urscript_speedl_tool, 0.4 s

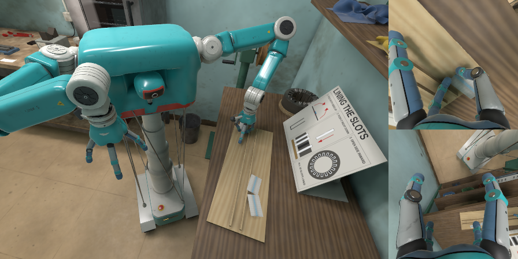R -197 421 321, 0 100 0, 95 0 31, 126, tips 0 -73 123, 72 0 123, 0 72 123, -72 0 123. L 271 683 680, -2 100 0, -94 -2 35, 17, tips 0 15 123, 96 0 108, 0 -15 123, -95 0 109. Base. Camera 1605, 2 71 71, 100 -3 0

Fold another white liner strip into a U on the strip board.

speedl(in_tool([0.000, 0.000, 0.000, 0.00, 0.00, 0.00]), a=5) # right
rq_move(0) # right
set_thumb([0.000, 0.000, 0.000]) # right
set_index([0.000, 0.000, 0.000]) # right
set_middle([0.000, 0.000, 0.000]) # right
set_ring([0.000, 0.000, 0.000]) # right
speedl(in_tool([-0.001, 0.001, -0.050, 0.00, 0.00, 0.00]), a=5) # left
rq_move(212) # left
set_thumb([0.000, 0.000, 0.000]) # left
set_index([0.000, 0.000, 0.000]) # left
set_middle([0.000, 0.009, -0.004]) # left
set_ring([0.000, 0.000, 0.000]) # left
set_base([0.000, 0.000, 0.000])
